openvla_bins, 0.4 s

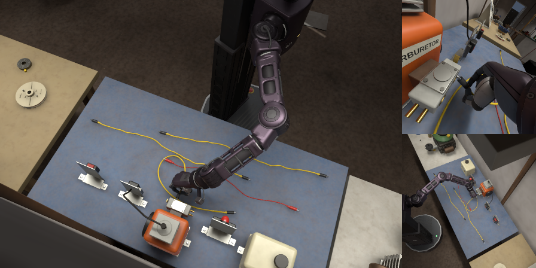R -79 214 1161, -13 62 77, -91 -38 15, 0, tips 13 30 90, 16 45 92, 6 38 53, -9 36 47, -19 35 43. Base. Camera 1197, 2 -42 -91

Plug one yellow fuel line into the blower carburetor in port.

132 116 132 128 128 128 0 128 126 130 128 130 130 128 127 130 128 127 129 129 128 128 128 128 128
